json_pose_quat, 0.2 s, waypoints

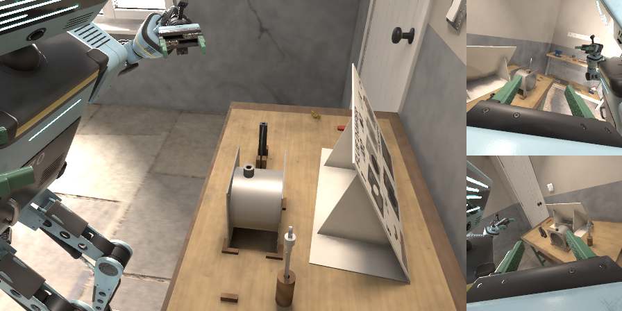R 344 -271 371, 53 83 -14, 83 -55 -12, 83. L 350 302 298, 45 -89 -5, -89 -45 -2, 86. Base. Camera 704 -557 637, -21 78 -59, 97 25 -1
{"right": {"position": [0.344, -0.271, 0.371], "rotation": [0.349, -0.683, -0.321, -0.555], "gripper": 0.083}, "left": {"position": [0.350, 0.302, 0.298], "rotation": [0.355, 0.613, -0.385, 0.591], "gripper": 0.086}, "base": [0.000, 0.000, 0.000]}

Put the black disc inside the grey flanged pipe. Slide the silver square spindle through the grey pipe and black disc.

{"right": {"position": [0.391, -0.263, 0.359], "rotation": [0.390, -0.696, -0.305, -0.520], "gripper": 0.050}, "left": {"position": [0.385, 0.305, 0.283], "rotation": [0.338, 0.616, -0.346, 0.622], "gripper": 0.053}}
